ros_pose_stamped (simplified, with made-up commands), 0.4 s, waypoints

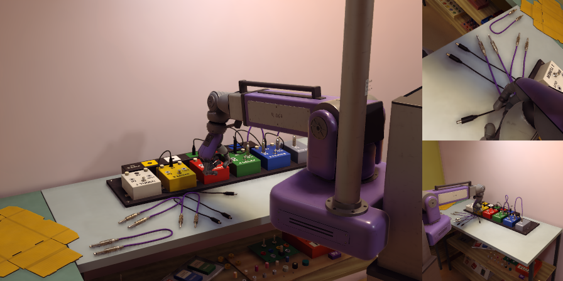R 546 -126 81, -17 -39 -91, 27 87 -42, 9, tips 17 28 104, 18 68 105, 7 37 87, -8 31 78, -19 33 71. Base. Camera -528 1167 797, 61 -71 -34, -76 -65 -2
pose: {position: {x: 0.5463, y: -0.1262, z: 0.0810}, orientation: {x: -0.152, y: -0.965, z: 0.209, w: 0.055}}
gripper: {position: 0.0094}
thumb: {thumb_x: 0.0173, thumb_y: 0.0277, thumb_z: 0.1041}
index: {index_x: 0.0176, index_y: 0.0677, index_z: 0.1053}
middle: {middle_x: 0.0066, middle_y: 0.0365, middle_z: 0.0870}
ring: {ring_x: -0.0084, ring_y: 0.0312, ring_z: 0.0781}
little: {little_x: -0.0185, little_y: 0.0325, little_z: 0.0707}
base: {forward: 0.0000, left: 0.0000, turn_left: 0.000}

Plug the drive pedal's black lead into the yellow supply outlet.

pose: {position: {x: 0.5437, y: -0.1257, z: 0.0500}, orientation: {x: 0.073, y: -0.978, z: 0.186, w: 0.060}}
gripper: {position: 0.0092}
thumb: {thumb_x: 0.0173, thumb_y: 0.0277, thumb_z: 0.1045}
index: {index_x: 0.0173, index_y: 0.0672, index_z: 0.1054}
middle: {middle_x: 0.0066, middle_y: 0.0365, middle_z: 0.0871}
ring: {ring_x: -0.0085, ring_y: 0.0314, ring_z: 0.0773}
little: {little_x: -0.0181, little_y: 0.0329, little_z: 0.0711}
base: {forward: -0.0002, left: 0.0001, turn_left: 0.000}
